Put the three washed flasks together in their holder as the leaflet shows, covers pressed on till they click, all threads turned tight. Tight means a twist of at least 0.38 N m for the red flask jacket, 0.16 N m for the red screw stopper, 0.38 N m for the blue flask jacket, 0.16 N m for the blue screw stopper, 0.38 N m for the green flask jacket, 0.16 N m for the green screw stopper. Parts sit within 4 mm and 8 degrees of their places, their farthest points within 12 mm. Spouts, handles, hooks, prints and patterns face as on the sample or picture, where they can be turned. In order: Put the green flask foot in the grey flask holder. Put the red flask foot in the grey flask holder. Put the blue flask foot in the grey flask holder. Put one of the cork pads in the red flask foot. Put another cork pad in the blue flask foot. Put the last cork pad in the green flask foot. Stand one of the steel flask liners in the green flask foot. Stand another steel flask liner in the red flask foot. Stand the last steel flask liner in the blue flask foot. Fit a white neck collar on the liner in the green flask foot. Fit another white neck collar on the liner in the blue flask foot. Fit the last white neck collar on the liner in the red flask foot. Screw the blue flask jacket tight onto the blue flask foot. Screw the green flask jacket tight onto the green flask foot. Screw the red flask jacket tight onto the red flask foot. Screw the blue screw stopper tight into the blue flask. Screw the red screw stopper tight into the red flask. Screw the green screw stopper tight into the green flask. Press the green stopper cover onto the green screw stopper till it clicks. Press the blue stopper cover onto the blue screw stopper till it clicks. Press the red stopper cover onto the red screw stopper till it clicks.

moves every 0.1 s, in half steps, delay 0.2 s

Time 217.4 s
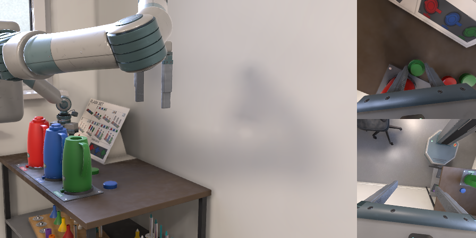C511 R484550555500600500442500582128e481506473 L366649767500600500597500476056e305528740

L499380497500446500500e456454492
L499372496500436500500
L502370490500430500500
L508372479498424499500
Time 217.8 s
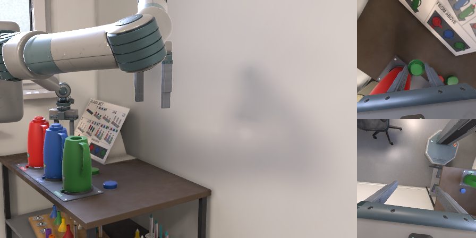C511 R484550555500600500442500582128e481507474 L366630767500600501600500505056e296521739

L514376462498422499500
L521388444497418501500
L528402423499416502500e496478499
L534420406499412502500e506478502
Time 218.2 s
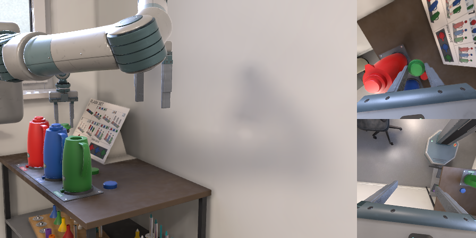C511 R484550555500600500442500582128e481507474 L368609761501600500587499550056e289517736

L539434393500410500500e521478506
L542450385498408499500
L543460382498408499500
L545468378498408499500
